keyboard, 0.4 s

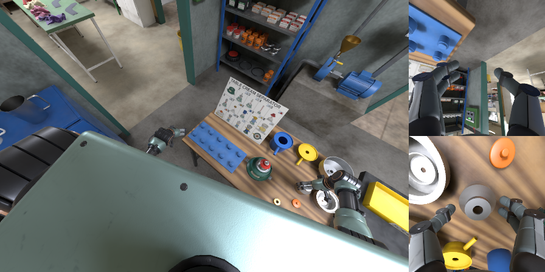R 596 839 93, -2 100 1, -100 -2 3, 79, tips 0 -49 145, 12 48 147, -12 48 147. L -176 767 432, 7 80 60, -99 0 12, 63, tips 0 41 146, 12 -39 147, -12 -39 147. Base. Camera 904, 0 89 45, 100 0 0

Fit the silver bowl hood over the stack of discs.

R> f19 x16 thumb 0 10 0 index 0 -10 0 middle 0 -8 1
